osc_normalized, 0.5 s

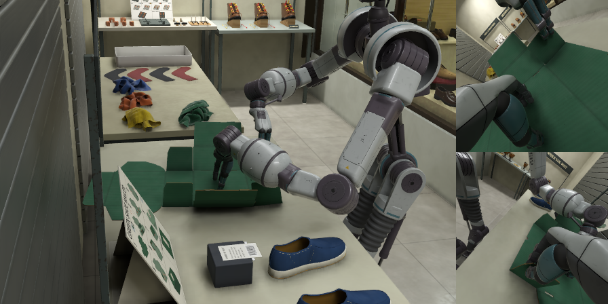R 412 -169 99, 0 1 -100, -1 100 1, 0, tips 22 46 154, 30 66 155, 6 67 155. L 595 -11 24, 18 -2 -98, -1 100 -2, 73, tips 21 -11 153, 30 -105 155, 6 -105 154. Base. Camera 693 1938 945, -6 -92 -38, -100 5 3

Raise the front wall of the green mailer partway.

[0.402, 0.003, 0.129, 0.000, 0.000, 0.000, 1.00, 0.003, 0.062, -0.018, 0.001, -0.038, -0.013, 0.006, -0.018, -0.011, 0.000, 0.000, 0.000, 0.000, 0.000, 0.000, -0.31, 0.003, 0.010, -0.003, 0.001, -0.007, -0.007, 0.000, 0.000, 0.000, 0.000, 0.000, 0.000]
